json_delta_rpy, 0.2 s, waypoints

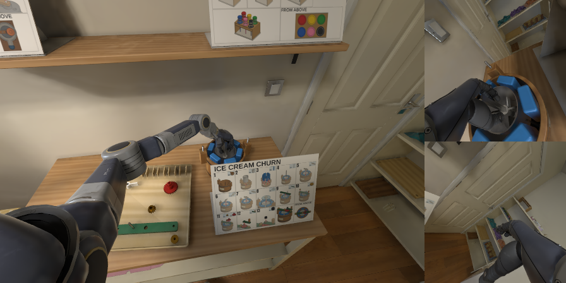R 357 -402 1279, 26 -33 -91, 89 -29 36, 96, tips 15 -12 123, 21 106 124, 4 106 125, -13 107 122, -28 104 102. L 678 119 990, -1 -4 -100, -74 67 -2, 24, tips 14 -28 125, 23 -67 126, 6 -66 125, -10 -43 56, -22 -42 51. Base. Camera 113 22 1598, 69 20 -69, 28 -96 0

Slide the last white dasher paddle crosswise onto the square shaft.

{"right": {"position": {"x": 0.0, "y": 0.1, "z": 0.1}, "rotation": {"roll": -0.1, "pitch": 0.0, "yaw": 0.0}}, "left": {"position": {"x": 0.1, "y": -0.1, "z": 0.1}, "grip": 0.39, "thumb": {"thumb_x": 0.0, "thumb_y": 7.8, "thumb_z": 0.0}, "index": {"index_x": 0.0, "index_y": -6.7, "index_z": 0.0}, "middle": {"middle_x": 0.0, "middle_y": -7.7, "middle_z": -0.1}, "ring": {"ring_x": 0.0, "ring_y": 1.0, "ring_z": 3.0}, "little": {"little_x": 0.0, "little_y": 1.0, "little_z": 3.0}}, "base": {"forward": 0.0, "left": -0.1, "turn_left": 0.0}}
